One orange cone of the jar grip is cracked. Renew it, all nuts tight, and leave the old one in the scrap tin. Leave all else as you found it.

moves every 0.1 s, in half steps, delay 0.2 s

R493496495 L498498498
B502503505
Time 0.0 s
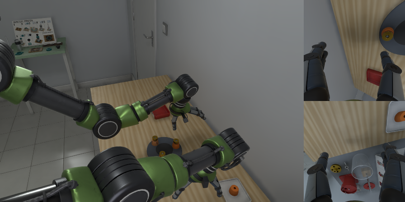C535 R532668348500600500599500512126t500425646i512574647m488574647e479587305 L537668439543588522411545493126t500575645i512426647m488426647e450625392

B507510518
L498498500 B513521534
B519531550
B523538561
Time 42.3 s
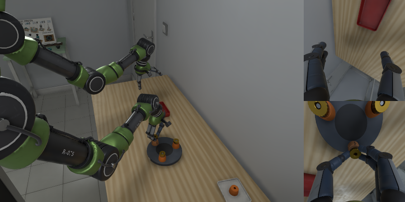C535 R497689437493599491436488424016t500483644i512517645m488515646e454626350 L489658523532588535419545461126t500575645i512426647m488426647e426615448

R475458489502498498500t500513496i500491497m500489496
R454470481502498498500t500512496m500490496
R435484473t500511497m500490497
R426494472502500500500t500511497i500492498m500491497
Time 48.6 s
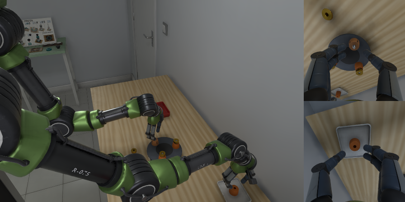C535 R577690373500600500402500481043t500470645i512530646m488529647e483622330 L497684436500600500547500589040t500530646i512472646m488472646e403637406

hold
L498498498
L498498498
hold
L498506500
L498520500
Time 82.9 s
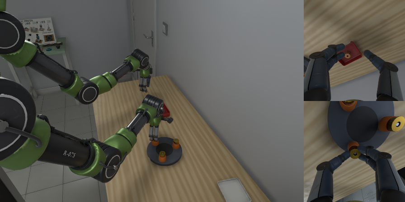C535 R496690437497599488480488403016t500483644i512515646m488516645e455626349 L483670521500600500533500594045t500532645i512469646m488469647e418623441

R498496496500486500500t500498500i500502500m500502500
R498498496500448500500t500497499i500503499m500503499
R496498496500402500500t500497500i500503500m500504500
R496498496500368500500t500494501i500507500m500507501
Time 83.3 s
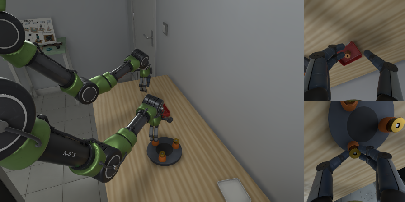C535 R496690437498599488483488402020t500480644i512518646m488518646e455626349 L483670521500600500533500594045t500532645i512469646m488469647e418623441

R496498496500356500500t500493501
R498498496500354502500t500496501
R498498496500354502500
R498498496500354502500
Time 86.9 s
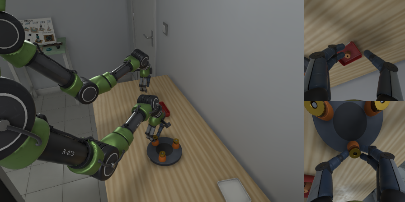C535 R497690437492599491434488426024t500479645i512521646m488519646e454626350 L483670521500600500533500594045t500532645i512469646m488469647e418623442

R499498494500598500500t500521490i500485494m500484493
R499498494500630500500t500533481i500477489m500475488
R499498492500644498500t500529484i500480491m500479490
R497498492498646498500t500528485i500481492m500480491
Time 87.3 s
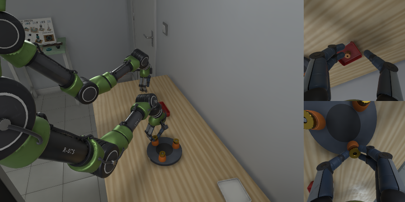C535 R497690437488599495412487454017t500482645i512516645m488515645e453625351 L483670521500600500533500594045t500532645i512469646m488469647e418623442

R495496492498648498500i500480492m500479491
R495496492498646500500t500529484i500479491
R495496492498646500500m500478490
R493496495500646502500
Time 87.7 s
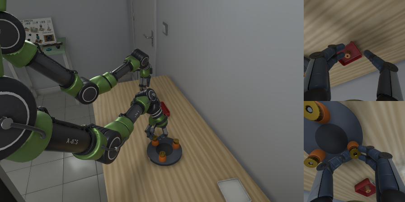C535 R497690436488599506409487539016t500483644i512516645m488515645e455620359 L483670521500600500533500594045t500532645i512469646m488469647e418623441

R493496495500646502500
R492496497500646502500
R492496497500646502500t500528485
R492496499500648502500
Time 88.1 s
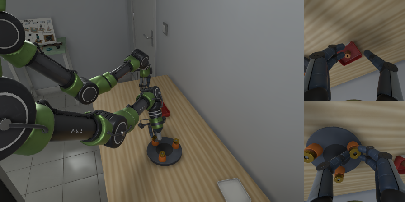C535 R497690436497599513472486595016t500483644i512516645m488515645e459612367 L483669521500600500533500594045t500532645i512469646m488469647e418623441

R492496501502648502500
R492496501500646504500
R494496503500646504500
R496496502500646504500
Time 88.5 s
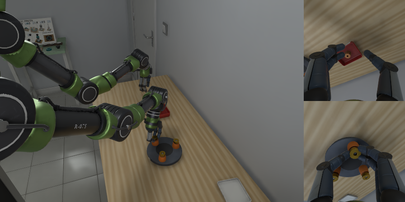C535 R496690436509599511556486582016t500483644i512516645m488515645e464607370 L483669521500600500533500594045t500532645i512469646m488469647e418623441

R496496504502646504500
R498496504502646504500
R498496504504646502500
R500496502504648502500
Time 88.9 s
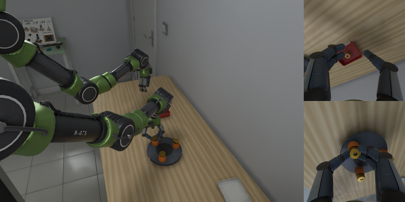C535 R496690436513599500599487509016t500483644i512516645m488515645e465611365 L483670521500600500533500594045t500532645i512469646m488469647e418623442

R500496502504648500500
R502496502502646500500
R502496500502646500500
R502496500502646500500
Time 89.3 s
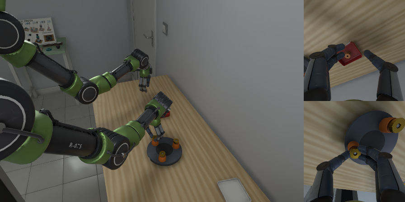C535 R496690437509599490569487429016t500483644i512516645m488515645e461620355 L483670521500600500533500594045t500532645i512469646m488469647e418623442

R502496498502638500500t500527486m500479490
R502496498502596500500
R500496498
R500496498502514498500
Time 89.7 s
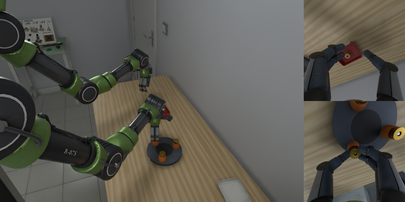C535 R496690437498599487491487401016t500483644i512516645m488515645e456625350 L483670521500600500533500594045t500532645i512469646m488469647e418623442

hold
hold
R500496498500498500500t500521491i500484494m500484494
R500496498500496500500t500507497i500494498m500494498
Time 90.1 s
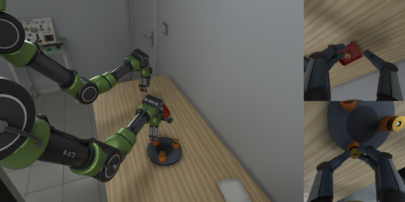C535 R496690437497599488479488403016t500483644i512516645m488515645e455626349 L483670521500600500533500594045t500532645i512469646m488469647e418623441

R500496496500496500500t500499500i500501500m500501500
R498496496500488500500t500498500i500502500m500502500
R498498496500448500500t500497500i500503500m500503500
R496498496500402500500t500497500i500503500m500503500
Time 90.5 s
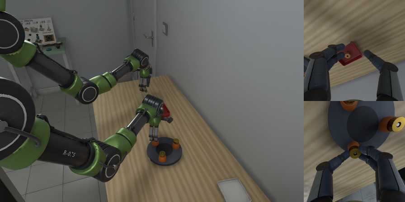C535 R496690437498599488481488403019t500481644i512518646m488517646e455626349 L483670521500600500533500594045t500532645i512469646m488469647e418623442

R496498496500368500500t500494500i500505500m500507500
R496498496500356502500t500493501i500505501m500507500
R496498496500354502500t500496501m500505500
R496498496502354502500
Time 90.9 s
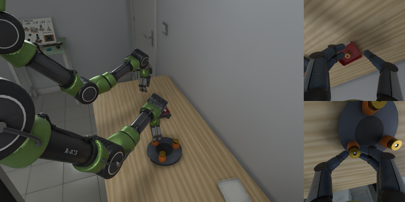C535 R496690437505599488537487408029t500476644i512522646m488522646e458625351 L483670521500600500533500594045t500532645i512469646m488469647e418623442

R495498494502354502500
R497498494500354502500i500501500
R497496494498354500500
R499496494498354498500
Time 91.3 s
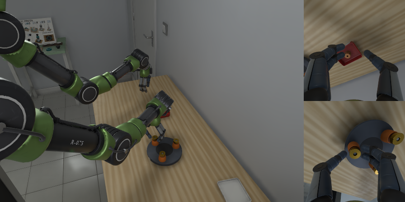C535 R496690436513599497595487471035t500473645i512525647m488525646e463618357 L483670521500600500533500594045t500532645i512469646m488469647e418623442

R499496492500354498500
R499498492500354500500
R499498492500354500500
R501496494500354500500
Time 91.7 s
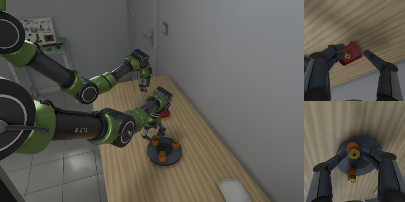C535 R496690436512599508582486555035t500474645i512525647m488525646e465610366 L483670521500600500533500594045t500532645i512469646m488469647e418623441

R501496494498354498500
R502496496498352498500
R502498496498352498500
R500498496498354498500
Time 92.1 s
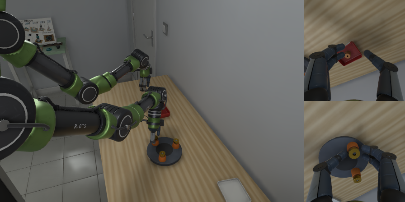C535 R496690436501599514510486598035t500474645i512525647m488525646e463607370 L483670521500600500533500594045t500532645i512469646m488469647e418623441

R502498498498354496500
R500498500500354496500
R500498500502354498500
R500498500502354498500
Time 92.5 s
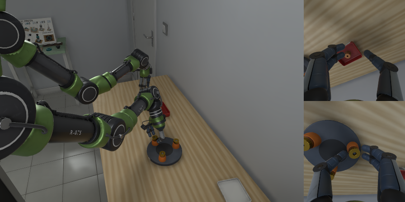C535 R497690436490599509430487570035t500474645i512525647m488525646e458613366 L483670521500600500533500594045t500532645i512469646m488469647e418623441

R500498500502354498500
R500500500502354498500
R500498500502354500500
R498498500504362500500
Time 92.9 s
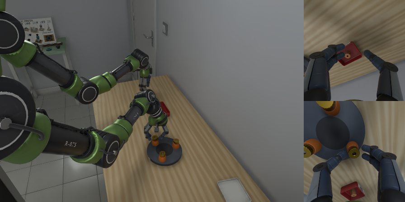C535 R496690437487599498401487490035t500474645i512525647m488525646e454622357 L483670521500600500533500594045t500532645i512469646m488469647e418623442

R500498500504402500500
R500498500
hold
R498498498502498500500
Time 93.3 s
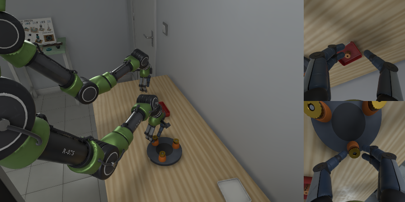C535 R497690437492599490434487426035t500474645i512525647m488525646e453626350 L483670521500600500533500594045t500532645i512469646m488469647e418623442

hold
hold
R500498496500502500500t500503500i500496500m500497500
R500500496500504500500t500504500i500495500m500496500
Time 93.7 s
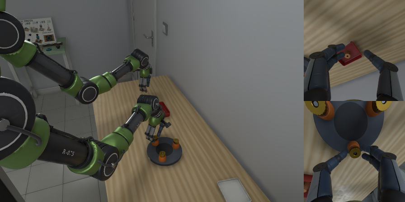C535 R497690437492599491436488424035t500474645i512525647m488525646e453626350 L483670521500600500533500594045t500532645i512469646m488469647e418623442

R500500496500506500500t500504500i500495500
Rt500504500i500495500m500496500
R498498498500506502500t500504500i500495500m500496500
R498498498500514500500t500504500
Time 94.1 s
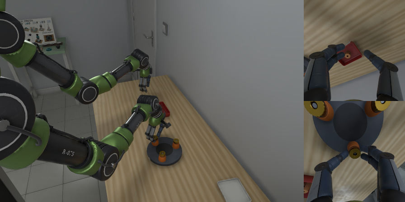C535 R497690437492599491434488426027t500477645i512521647m488522646e453626350 L483670521500600500533500594045t500532645i512469646m488469647e418623442

R500498496500552500500t500499500i500499500m500501500
R499498494500598500500t500514495i500489496m500491497
R499498494500630500500t500526487i500480491m500481492
R501498494500642500500t500535480i500473487m500474488
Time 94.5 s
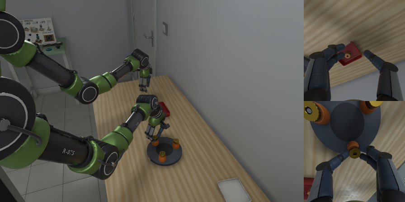C535 R497690437490599492422487439023t500479645i512518647m488520646e453626350 L483670521500600500533500594045t500532645i512469646m488469647e418623442

R499498494500646498500t500532481m500478490
R497496494498646498500t500531483
R495496494498646500500t500530484
R495496494498646500500
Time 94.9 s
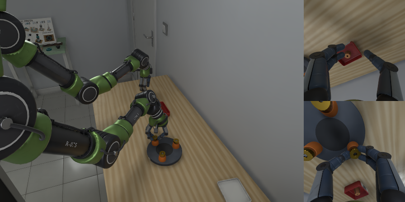C535 R497691436487599503403487518015t500483643i512515646m488515644e454622357 L483670521500600500533500594045t500532645i512469646m488469647e418623442

R495496494500646502500
R493496495500646502500
R494496497500646502500
R494496497500646502500
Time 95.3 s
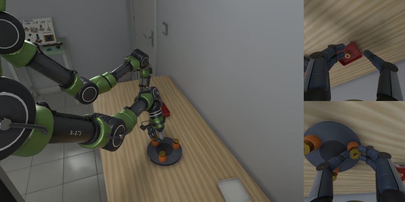C535 R497691436494599512452486587015t500483643i512515646m488515644e458613366 L483670521500600500533500594045t500532645i512469646m488469647e418623441

R494494499500646502500
R494494499500646502500
R494496501500646504500
R494496501500646504500
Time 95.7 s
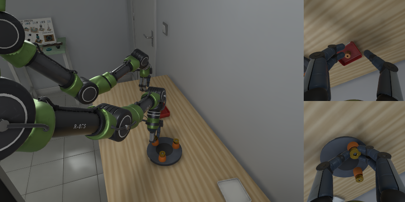C535 R496691436506599513536486592015t500483643i512515646m488515645e463607370 L483670521500600500533500594045t500532645i512469646m488469647e418623441

R496496502500646504500
R496496502502648504500t500529485i500475488m500479491
R498496502502648504500
R498496502502646502500
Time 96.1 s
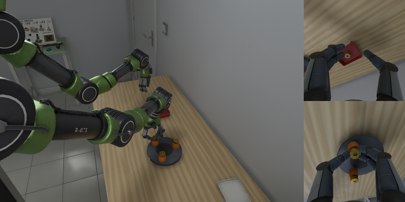C535 R496691436513599503594487531015t500483643i512515646m488515645e465609367 L483669521500600500533500594045t500532645i512469646m488469647e418623442

R500496502502646502500
R500496500502646502500
R502496500502646500500t500528486i500476489
R502496500502646500500
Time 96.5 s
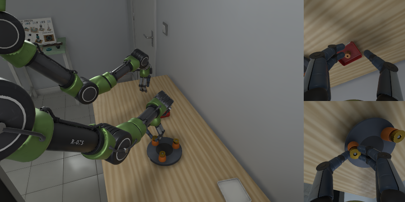C535 R496691437511599492583487446015t500483643i512515646m488516645e463618358 L483670521500600500533500594045t500532645i512469646m488469647e418623442

R502496498502644500500
R502496498502636500500
R500496498502596498500
R500496498502550498500t500527486i500477489m500480491
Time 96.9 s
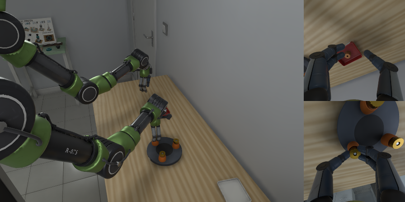C535 R496691437501599487511487401016t500483644i512515646m488515645e458624351 L483670521500600500533500594045t500532645i512469646m488469647e418623442

R498496498t500524489i500479491m500483493
Rt500523489i500480491m500484493
Rt500518493i500484493m500488495
hold
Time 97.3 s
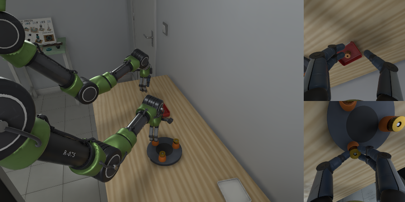C535 R496691437497599488479488403016t500483644i512515646m488515645e455626349 L483669521500600500533500594045t500532645i512469646m488469647e418623442

Rt500517493
R498494498t500518493
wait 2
R498494498500498500500t500514495i500488496m500491497
R496494498500496500500t500505499i500496499m500497499
Rt500499500i500501500m500501500
R498496498500488500500t500498500i500502500m500502500
R496496498500450500500t500497499i500502499m500503499
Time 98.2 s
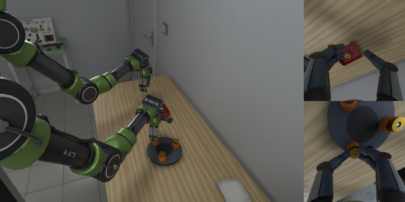C535 R496690437498599488481488403018t500482645i512517647m488516645e455626349 L483670521500600500533500594045t500532645i512469646m488469647e418623441

R496498496500406500500t500496499i500503499m500504499
R496498496500374500500t500494500i500506499m500506500
R498498496502364502500t500495501i500507500m500505502
R498500496502362502500i500505501m500504502
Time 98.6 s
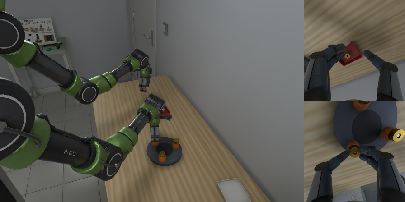C535 R496690437502599487516487402025t500478644i512520646m488520645e456625350 L483669521500600500533500594045t500532645i512469646m488469647e418623442

R498498496502362502500i500502501
R497498494500362502500
R495496494500360500500
R497496494500360500500
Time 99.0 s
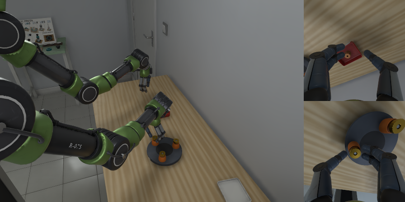C535 R496690437511599493583487446035t500474645i512526647m488525647e461621355 L483670521500600500533500594045t500532645i512469646m488469647e418623442

R497498494500362500500
R499498494500362498500
R499498492500362498500
R499496492500362498500
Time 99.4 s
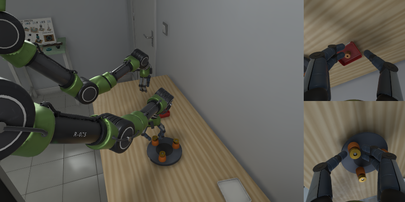C535 R496690436513599504596487526035t500474645i512526647m488525647e465612363 L483670521500600500533500594045t500532645i512469646m488469647e418623441

R499496492500362500500
R501496494500362500500
R502496496498360498500
R502496498498360498500
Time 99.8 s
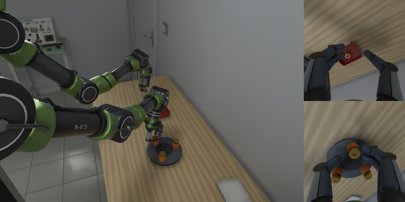C535 R496690436506599513545485588035t500474645i512526647m488525647e465607369 L483670521500600500533500594045t500532645i512469646m488469647e418623441

R502498498498362498500
R500498498498362498500
R502498498498362496500
R500498498500360496500
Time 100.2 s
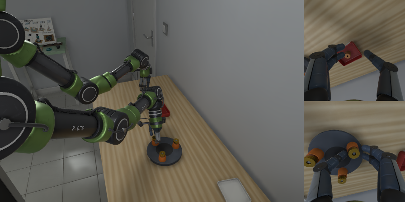C535 R496690436494599513464486592035t500474645i512526647m488525647e461610369 L483670521500600500533500594045t500532645i512469646m488469647e418623441

R500498498500360498500
R500498498502362498500
R500498500502370498500
R500498498502408498500
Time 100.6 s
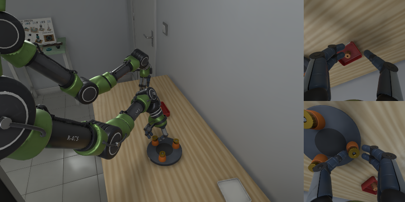C535 R496690436487599504407487534035t500474645i512526647m488525647e456618362 L483670521500600500533500594045t500532645i512469646m488469647e418623441

R502498498
Rm500501500
hold
hold
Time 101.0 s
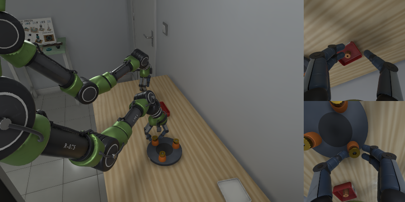C535 R497690436488599498402488484035t500474645i512526647m488525647e453623355 L483669521500600500533500594045t500532645i512469646m488469647e418623442

hold
hold
hold
R498500496
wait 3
Rt500503501i500495500m500496500
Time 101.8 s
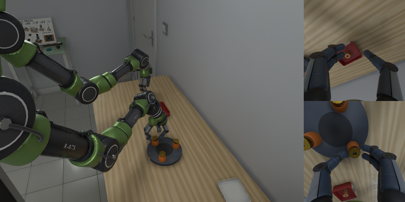C535 R497690436488599498402488484035t500474645i512526647m488526647e453623355 L483670521500600500533500594045t500532645i512469646m488469647e418623442

R502500496500504500500t500504501m500495500
Rt500504500i500495500m500495500
R502498498500506500500t500506500i500494500m500495500
R500498498500506500500t500503500i500498500m500498500
R498498498500514500500t500512496i500491497m500491497
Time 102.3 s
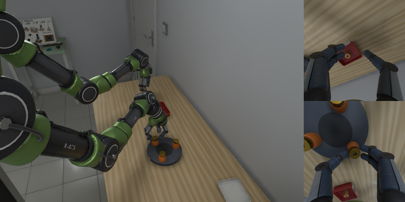C535 R497691436488599498402488486028t500477646i512521647m488522647e453623355 L483670521500600500533500594045t500532645i512469646m488469647e418623442

R498498496500548500500t500524489i500482493m500482493
R497498494500590500500t500526487i500480492m500480492
R497496494500620500500t500526487m500480492
R495496494500632500500t500524488
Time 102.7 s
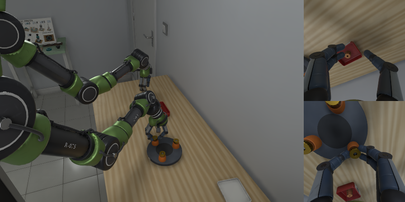C535 R497691436488599499401488496019t500482645i512517646m488518646e454622356 L483670521500600500533500594045t500532645i512469646m488469647e418623442

R496496496500634500500t500524488i500482493
R496496496500634500500t500525488m500479492
R496496496500634502500
R496496496500636502500
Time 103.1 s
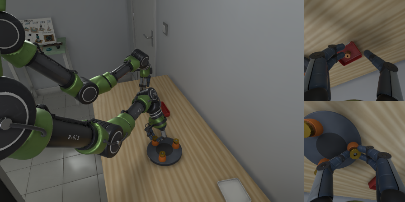C535 R497691436490599509425487565017t500483644i512515646m488517646e457616363 L483670521500600500533500594045t500532645i512469646m488469647e418623441

R496496498500636502500
R496496498500636500500t500523489i500483493m500481492
R496496498500634500500
R496496498500634502500t500522490i500484494
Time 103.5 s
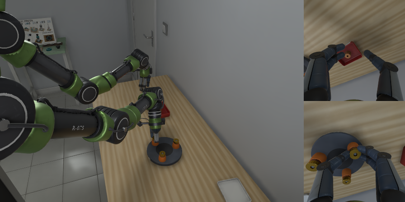C535 R496691436500599514495486599017t500483644i512515646m488517646e462608369 L483669521500600500533500594045t500532645i512469646m488469647e418623441

R496496500500634502500
R496496500500636502500
R498496500500636502500i500485494m500482493
R498496500502636504500t500521491
